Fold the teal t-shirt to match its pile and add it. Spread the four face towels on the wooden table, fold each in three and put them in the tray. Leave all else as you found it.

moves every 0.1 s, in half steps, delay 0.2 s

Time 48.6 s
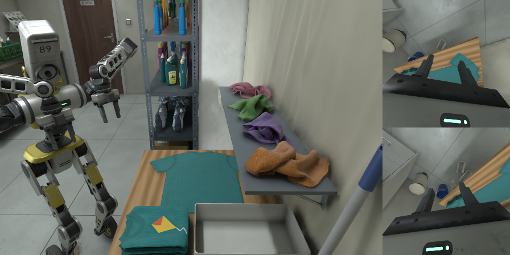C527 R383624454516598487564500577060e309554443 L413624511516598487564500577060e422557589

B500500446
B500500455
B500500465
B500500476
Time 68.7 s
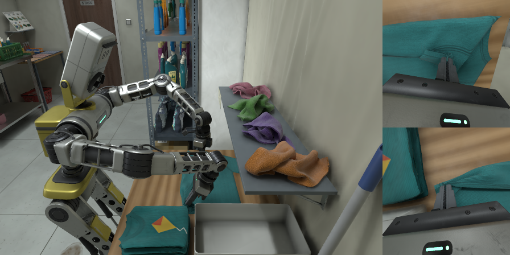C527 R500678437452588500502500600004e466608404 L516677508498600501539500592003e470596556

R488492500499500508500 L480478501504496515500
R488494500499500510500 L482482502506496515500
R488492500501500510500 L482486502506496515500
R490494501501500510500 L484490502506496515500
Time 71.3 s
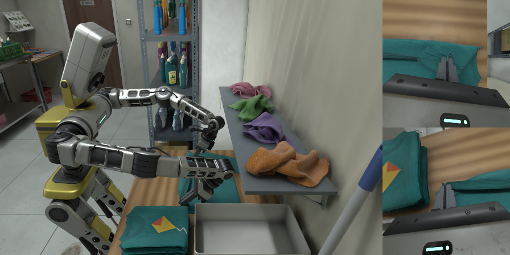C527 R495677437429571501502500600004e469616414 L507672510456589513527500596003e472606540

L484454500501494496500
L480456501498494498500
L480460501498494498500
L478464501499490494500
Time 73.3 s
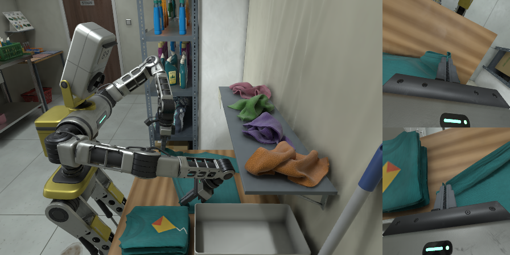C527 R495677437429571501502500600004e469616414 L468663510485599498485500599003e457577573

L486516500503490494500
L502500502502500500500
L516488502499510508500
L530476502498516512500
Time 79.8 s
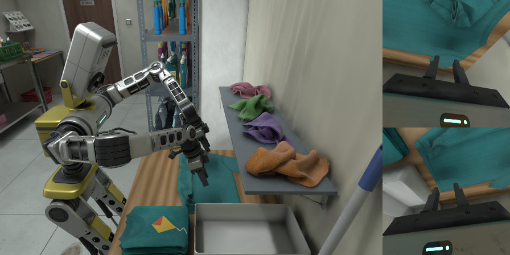C527 R518657443535594499502500600035e454588390 L524661508543590499502500600034e463582563

R455506520498490514500e499492504 L437506520500500516500
R448512525498488516509e501492506 L426512523499500520510
R444522525498488518500 L422516524501500522500
R444528525499488520509 L422520524501500524510
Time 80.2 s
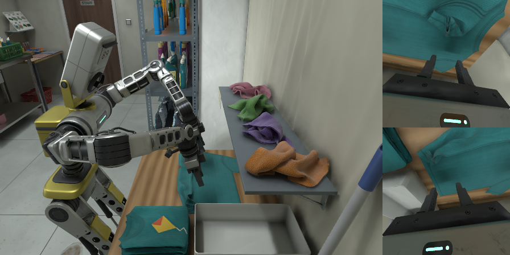C527 R512658446529596500498501600046e454588390 L516661510536593499502500600048e461581567

R451536522499486522500 L431526521501500526500
R459540519497486522509 L441532517500500528510e500512512
R470544512497486520500 L456536512500500528500
R479546507500486518500 L469536508501500524500
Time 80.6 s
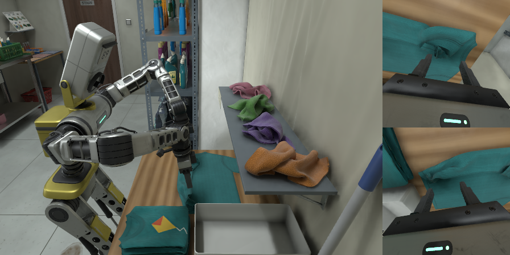C527 R500664451515599501488501599064e456589392 L499665516520598499502500600068e458581574

R487548504500490514500 L481542504502500518500
R494548501499494508500 L492544501501500510500
R498544500 L498542500e512532498
R500536500 L500538500500500500503e510536503
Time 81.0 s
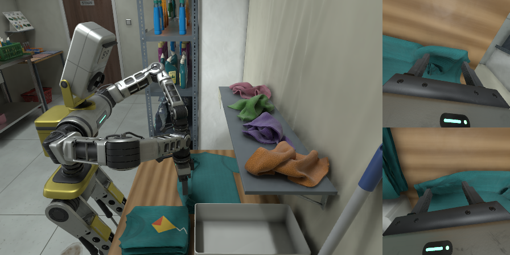C527 R495674453501600501479500598073e459595395 L492674517502600500502500600078e461586574

R502526500 L502528500e508530501
R502516500 L502516500
R500510500 L500508500500500500497
R498508500 L500506500
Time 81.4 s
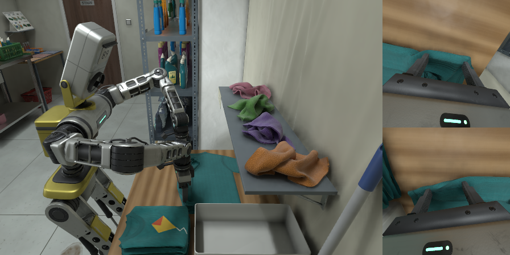C527 R495682453500600500478500597073e461599396 L492682517500600500502500600081e463593574

hold
L500504500
L500502500
hold
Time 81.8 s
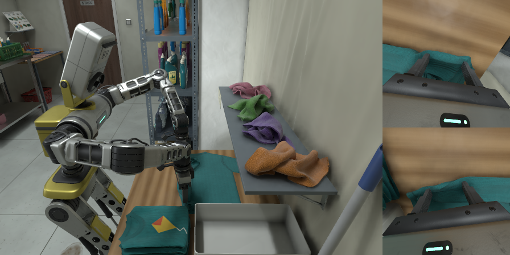C527 R495683453501600500478500597073e461599396 L492683517500600500502500600078e463594574

L500502500500500500503
hold
hold
L500502500500498500497
hold
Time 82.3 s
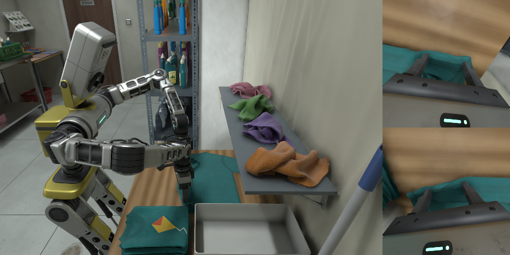C527 R495683453501600500478501597073e461599396 L492683517500600500503500600081e463594574

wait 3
R496504499 L498502502
R490504501 L492502501500500500503
R482504502 L484502502
R476504501 L478502501500500500497
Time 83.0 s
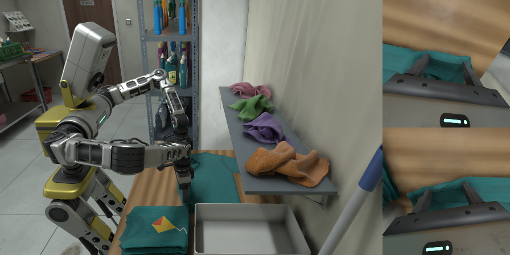C527 R495683453501600500478501597073e461599396 L492683517500600500502500600078e463594574

R474504501 L475502503
R474504501e495492493 L475502503
R473504503 L475502503
R473504503 L477502503
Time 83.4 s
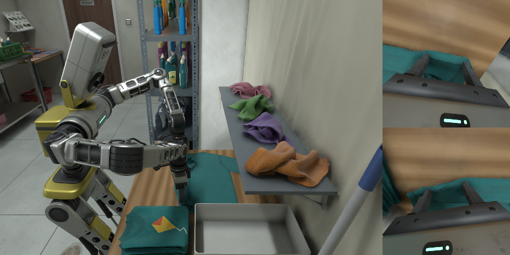C527 R491683453501600500477501597073e460599395 L487683518501600500502500600078e462593576

R480504501 L482502502
R486504500 L488502500
R490504501 L492502501502500502503
hold
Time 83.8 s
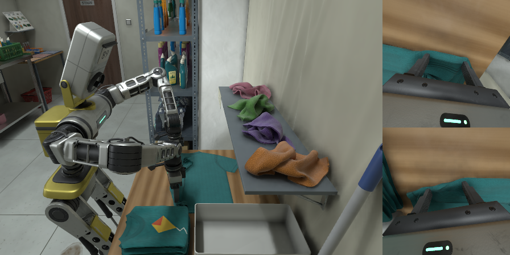C527 R486683454501600500478501597074e459597394 L483683518501600500502500600078e461592577

hold
L502502500500500500497
hold
hold
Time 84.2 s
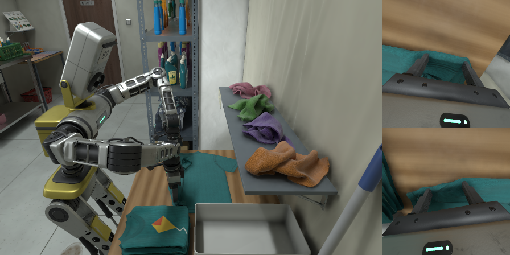C527 R485683454501600500477501597074e459597394 L482683518500600500502500600081e461592577

hold
R492504499 L494502501
R486504500 L488502502e497506508
R478504501 L482502502500500500503e496512512
R471504502 L477502503e496514512
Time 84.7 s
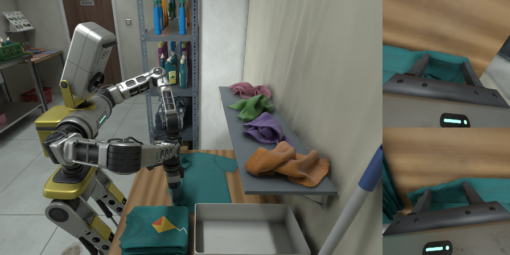C527 R485683454501600500477501597073e459597394 L481683518500600500502500600078e461592578

R469504502 L473502503500500500497
R467504502 L469502504
R465504504 L469502504
R465502504 L469502504
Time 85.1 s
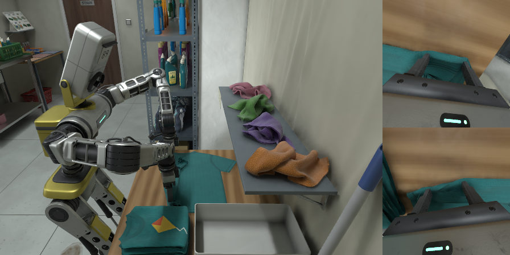C527 R479683455501600500477501597074e459596393 L476683519500600499502500600078e460594580

R465502504 L469502504
R465504504 L469502504
R465504504 L467502504502500502503
R465502504 L467502504
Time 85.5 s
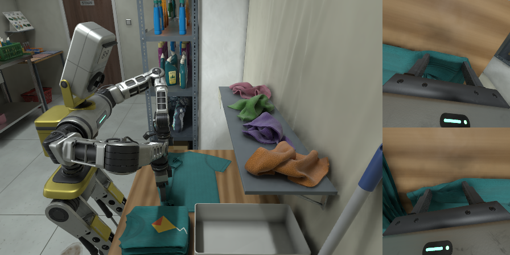C527 R472683455501600500477501597074e458596392 L469683520501600499502501600078e458594582

R464502501 L469502504
R466504502e499496504 L469502504500500500497
R469504504 L471502504
R471502504 L475502503
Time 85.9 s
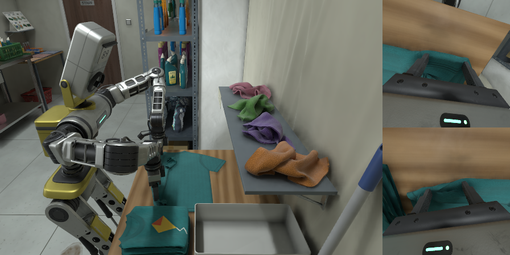C527 R465683456501600500477501597073e458596392 L463683520500600500502500600081e458594583

R475502503 L480502501
R482504502 L484502502
R488504500
hold
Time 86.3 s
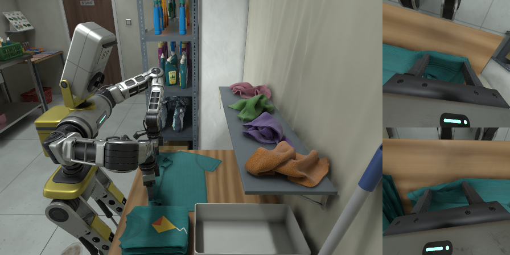C527 R460683457501600500477501597074e458595393 L458683521500600500502500600078e457594584

L500502500500500500503
hold
L500502500500500500497
hold
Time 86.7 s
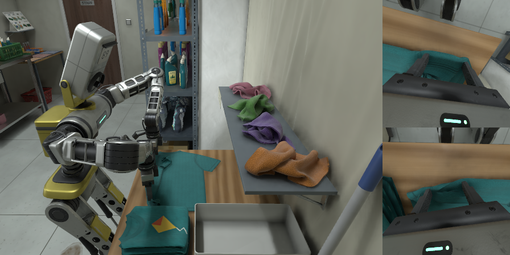C527 R459683457501600500477501597073e458595393 L457683521500600500502500600081e457594585

hold
L500502500502500500509
R498494500502504502497 L500496500502500500505
R500476500502508502509 L500484500500498500500e494484501
R504462501500514502497 L500472500500496500496e489478505
R506454499500520500500 L500462500500494500500e487476506
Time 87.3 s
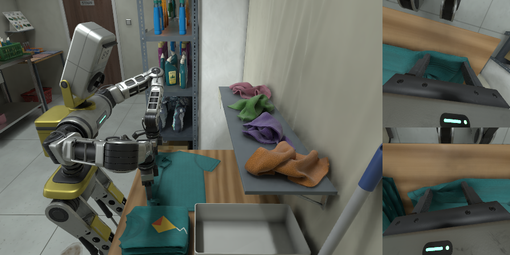C527 R459682457500600500479500598070e458595392 L457683521500600500501500600076e457594584

R510458497500524500495 L502460500500492500496
R512468498500528500500 L504466501500488500500
R517474496500530500497 L506472497500484500496
R519476494500530500500 L513476496500482500500
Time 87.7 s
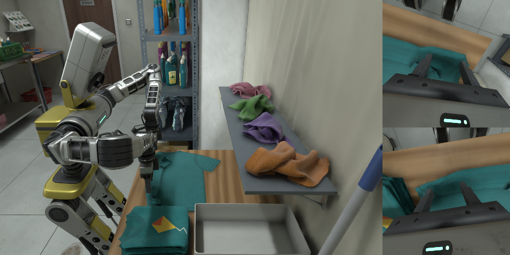C527 R460673457500600500492500600066e455590390 L457676521500600500497500600068e454589586

R521478493500530500497 L519478494500482500497
R523480493500530500500 L525478493500480500500
R525482493500530500496e492486497 L531480494500480500496
R525482491500530500500 L535480493500480500500
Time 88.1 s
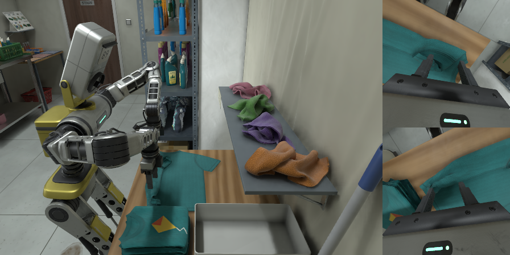C527 R465667455500600500518500598060e453588389 L460669520500600500483500598061e453586586

R528484490500532500497 L540482489500482500497
R530486490500532500500 L544484488500482500500
R532486488500530500496 L548484488500480500496e509490481
R532488488500530500500 L550486488500480500500
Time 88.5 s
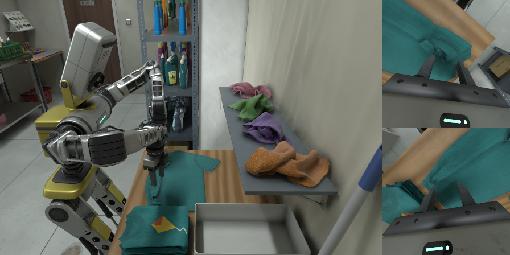C527 R471664453500600500540500592053e451586388 L468665518500600500468500595054e453585585

R532490488500530500497 L552486489500480500497
R534492488500530500500 L552488489500480500500
R536492489500530500496 L554490489500482500496
R536494489500530500500 L554492487500482500500
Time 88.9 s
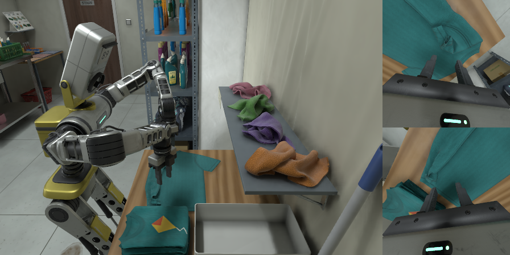C527 R478661451500600500560500580046e451586387 L479662516500600500454500589047e456583580

R536496489500530500497 L554492487500480500497
R536496489500530500500e503494506 L554494489500480498500
R536496489498530500497 L552496491500480498496
R538496489498530498500 L550496490500480500500
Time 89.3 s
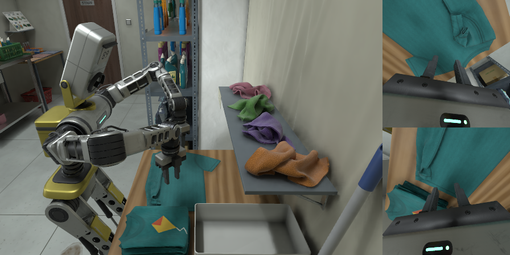C527 R485660448500600500575500566039e451586387 L489660513499600500443500582040e459584575

R538502489500530500500 L550498490500482500500e514502472
R540504489500530500500 L547502492500484500500
R542506489500530500497 L545508494500484498497
R546510490500530500500 L545514494498484498500
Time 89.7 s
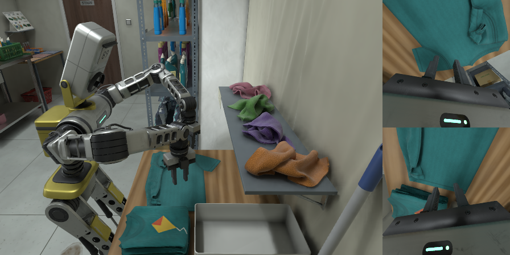C527 R494660446499600500589500545036e452585389 L502659511500600500431500572036e463585569

R548516488500530498500 L545520494500486500500
R550518488500530498500 L545524494500486500500
R548520488500528500500 L543526494500486500500
R546518490500526500500 L541526495500486498500
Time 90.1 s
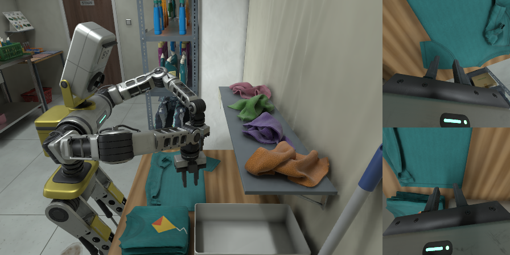C527 R504662443500600500597500523033e455587392 L512663509499600500423499564033e466589563

R539518491500522500497 L535524495500488498497
R531514494500518498500 L529520496500492498500
R519508496500512498500 L518512498500496500500
R508504497 L508504499500498500500
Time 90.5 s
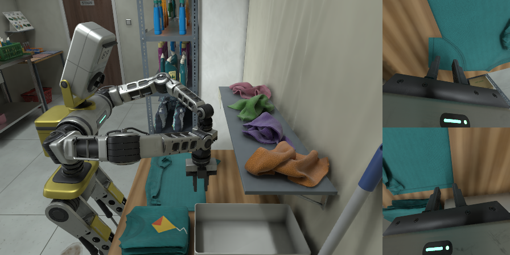C527 R513666441499600500600501505030e459591396 L520668508500600500417500556030e469594557

hold
R500500500 L498500500
hold
hold
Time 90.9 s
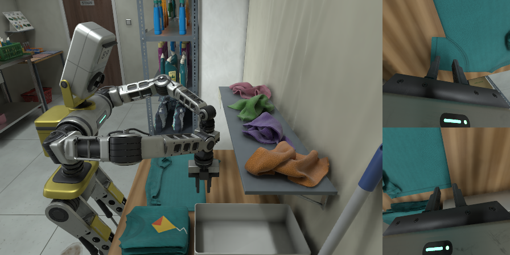C527 R515667440500600500600500501030e460592397 L521669508500600500416500555030e470596555

hold
R499506496496500499500 L506506501
R497514492492500501500 L512512504
R495526489486502500500e508498517 L515522506500498500500
R494534485482502500500e509498521 L521528507
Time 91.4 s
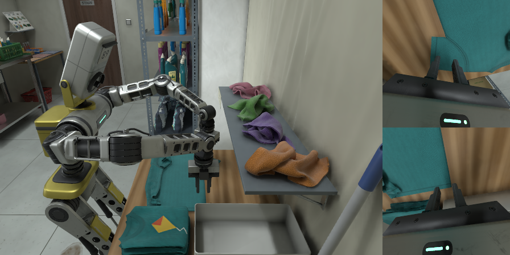C527 R515667440500600499600500501030e460592398 L522670508500600500416500555030e470596555

R494534487480502499500e511502524 L524532505500498500500
R496536487480502499500e514516520 L522532503
R499536492484500500500e513530512 L522532503
R501536496492500501500 L522532501
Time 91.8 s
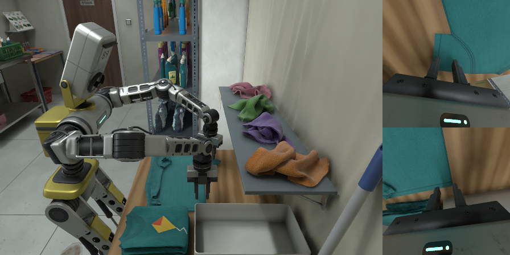C527 R514673438500599489600500500030e462592402 L525674509500600500416500554030e471601552

R500528500 L516526500
R500520500 L510518499
R498516500 L506512499
R500514500 L502512500
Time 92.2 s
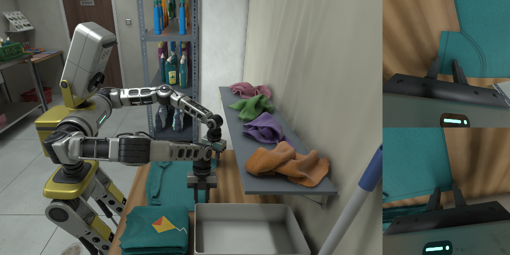C527 R513681436500598480600500500030e464598404 L530682510500600500416500554030e472607548

R500508500 L500508500
hold
hold
hold
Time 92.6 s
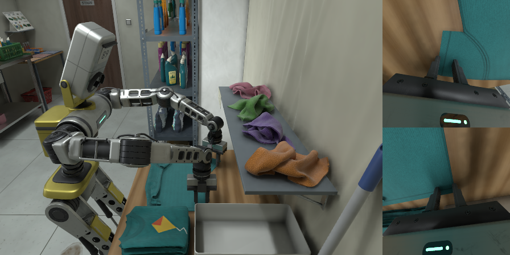C527 R513683436500598480600500500030e465599404 L531684510500600500416500554030e472609547

hold
R498504500500500500494 L498504502500500500494
R496504499500500500490 L496504501500498500490
R496504499 L496504503
R496504499500500500494 L496504503500500502494
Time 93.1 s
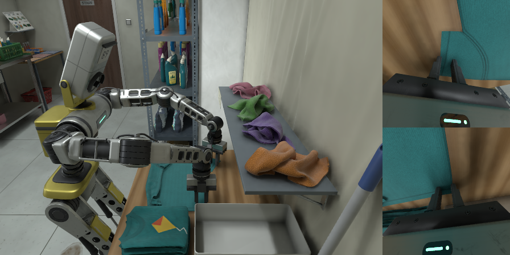C527 R513683436500598480600500500020e465599404 L531684510500600500416500554020e472609547

R494504499 L493504505
R494504499500500500493 L493504505500500500493
R490504499500500500493 L491504505500500500493
R490504499 L491504505
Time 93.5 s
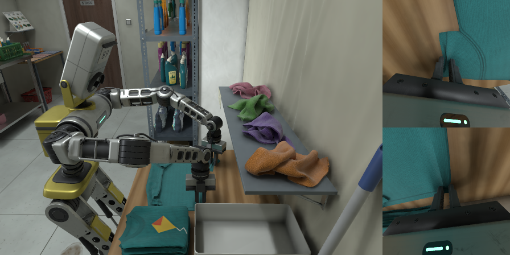C527 R512683436500598480600500500014e464599403 L530684510500600500415500553014e472608548

hold
R496504499
hold
hold
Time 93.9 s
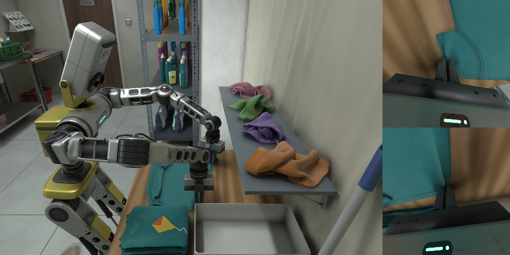C527 R511683436501598480600499500004e464598402 L529684511501600499415501553005e472607550

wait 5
R498498500498500500500 L496490501500496498500
R496492499499500496500 L494474503501494496500
R496490499501500494500 L492466503501492494500
R496490499501500494500 L488468500501490494500e494466517
R496490501499500494500 L486468500499488494500e491460519
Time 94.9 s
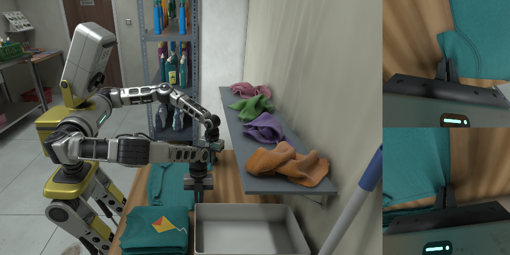C527 R510683436502598479600498500004e463597402 L528681511502600499414502551005e471605552

R492490501499500492500 L482468500497488494500
R490490501501500492500 L478470501499488492500
R490492501501500492500e490496483 L474472501499486492500
R490492501499500490500e490502481 L472472500499486490500
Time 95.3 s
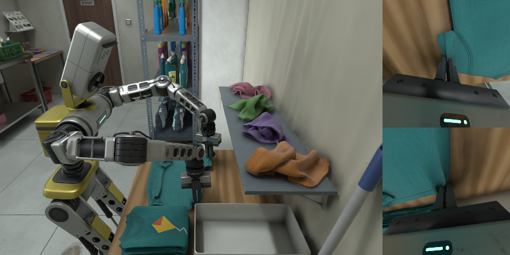C527 R509681437507598479600493500004e462595400 L525674511507600499411507544005e470597557

R488492500499500490500e490502481 L469472502499484490500
R488492500499500490500 L466474500497484490500
R488492500499500490500 L464478499497484490500
R486492500500500488500 L462480501499484490500
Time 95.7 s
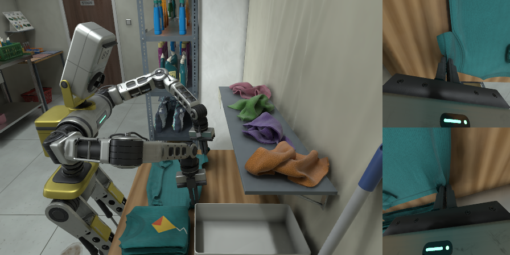C527 R507679437514597479599486500004e460594396 L519668511515599500407514534005e466589562

R486494500500500488500 L460482501499484490500
R484496500499500490500 L460484501497482490500
R486494500499500490500 L459488503497482490500e482478516
R486494500502502488500 L458490500500482488500e488490517
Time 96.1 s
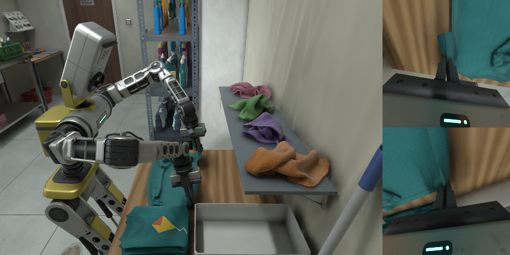C527 R504677437521595479598478500004e458592393 L512664512522598501405521524005e462581567

R484496500502502488500e492504487 L458492499500482488500
R484498500500500488500e494510487 L460496501498482488500
R486500500499500490500e494514485 L462500501497482490500
R486500502499500490500 L462502501499482490500
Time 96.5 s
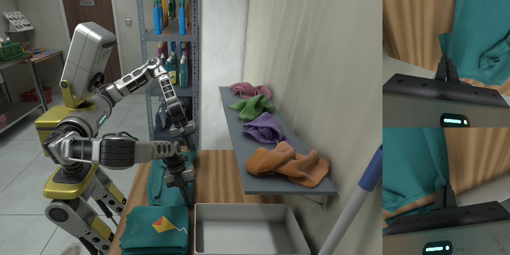C527 R501676437529593479595470499004e456592391 L503661512531595503405530511005e459578570

R486500500500500488500 L464504501499484490500
R488500500500500488500 L466508502499484490500
R488500500499500490500 L468512500499484490500
R488504500499500492500 L470514500499484490500
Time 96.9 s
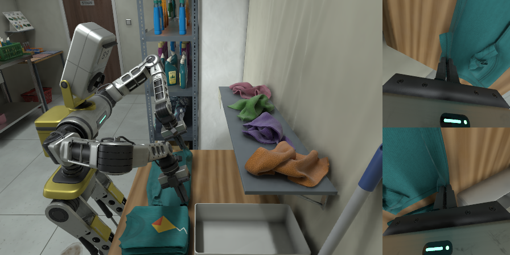C527 R497676437538590478592461500004e455594388 L493661512539592506408539497005e457574569

R490504501501500492500 L472516500499486492500
R492504501501500492500 L476520501499486492500
R492506501499500492500 L480522501499488492500
R494506499499500492500 L484524500499490492500
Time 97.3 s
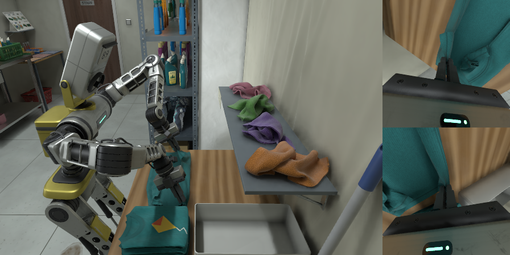C527 R495676437544587478589455500004e454594388 L487664512544589510412545488005e458574565

R496506501499500494500 L488526500499490494500
R498508500501500494500 L492528499499490494500
R498508500501500494500 L494526499499492494500
L496516499
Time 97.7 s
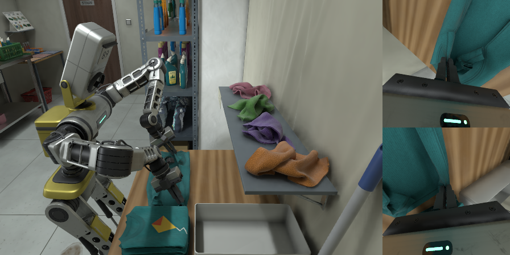C527 R494677437549584478586450500004e455596388 L483669512549586513416551480005e462577561

hold
hold
hold
hold
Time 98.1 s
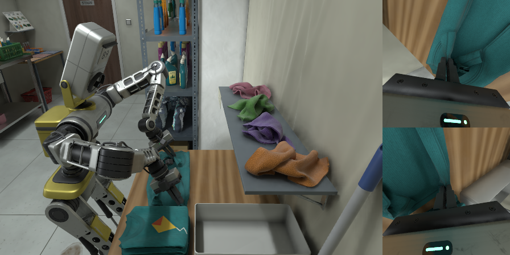C527 R493678437552583478585447500004e455597387 L482673512551585515419553476005e464580558

hold
R496502499 L498502500
R492502499 L494504501e501498492
R488504498 L486508500
R484504500e499514496 L482510500
R484506500e497520492 L482514500
R484506500e496520487 L484514500
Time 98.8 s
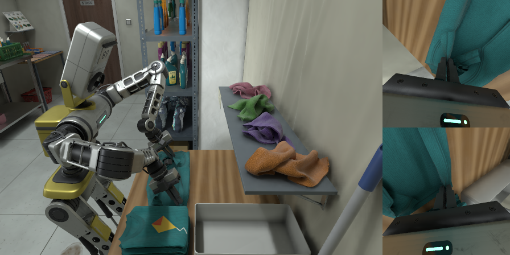C527 R492679437552583478585447500004e455597387 L481674512551585515419553476005e464580557

R488506500 L488512500
R492506501500500500512 L492510501500498500513
hold
L498502500500500500500
